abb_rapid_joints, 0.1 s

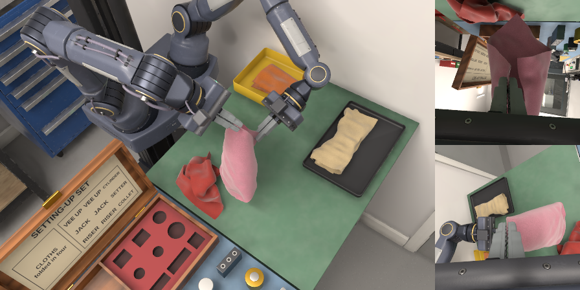R joints -28 12 -23 77 10 64 16, 539 -164 391, 46 42 -78, -15 -83 -53, 2. L joints -9 50 0 74 49 74 67, 521 -57 203, -24 -89 -40, 97 -25 -3, 2. Torso joints 526. Camera 889 -548 1091, -41 38 -83, 78 62 -10
T_ROB_R: MoveAbsJ [-28.1,12.4,-23.3,76.8,10.2,63.8,15.8], vmax, fine, tool0;
T_ROB_R: g_MoveTo 1.9;
T_ROB_L: MoveAbsJ [-8.7,50.2,0.2,73.9,48.6,74.0,66.9], vmax, fine, tool0;
T_ROB_L: g_MoveTo 1.9;
Set_torso [525.6];

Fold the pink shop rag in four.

T_ROB_R: MoveAbsJ [-30.8,14.1,-25.0,74.6,5.8,66.0,26.9], vmax, fine, tool0;
T_ROB_R: g_MoveTo 0.0;
T_ROB_L: MoveAbsJ [-10.4,46.8,-2.5,73.8,45.2,74.2,71.1], vmax, fine, tool0;
T_ROB_L: g_MoveTo 0.0;
